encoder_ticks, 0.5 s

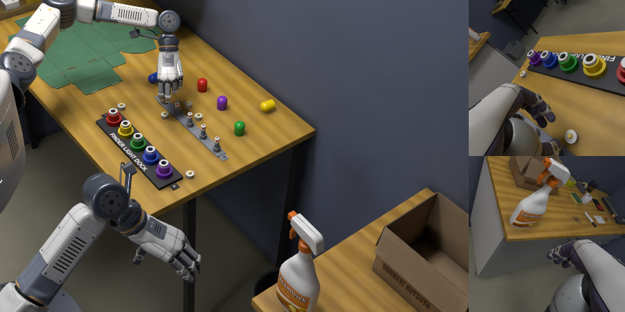R joints 81 52 -49 107 -115 99 -137, 565 -268 306, 0 0 -100, 100 0 0, 96, tips 15 -12 123, 21 106 124, 4 106 125, -13 107 122, -28 104 102. L joints 54 91 -65 80 130 -81 -96, 397 538 88, 0 -1 -100, -21 98 -1, 23, tips 15 -28 124, 23 -66 125, 6 -66 125, -10 -40 66, -22 -39 59. Torso joints 643. Base. Camera 747 -1085 1393, -5 73 -69, 99 12 5
2968,2645,1491,3266,743,3170,487,96,15,-12,123,21,106,124,4,106,125,-13,107,122,-28,104,102,2664,3082,1303,2960,3533,1132,956,23,15,-28,124,23,-66,125,6,-66,125,-10,-40,66,-22,-39,59,643,0,0,2048

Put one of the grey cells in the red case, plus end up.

2968,2646,1491,3266,744,3170,487,96,15,-12,123,21,106,124,4,106,125,-13,107,122,-28,104,102,2646,3066,1302,2803,3548,1075,859,23,15,-28,124,23,-66,125,6,-66,125,-10,-40,66,-21,-40,60,643,0,0,2048
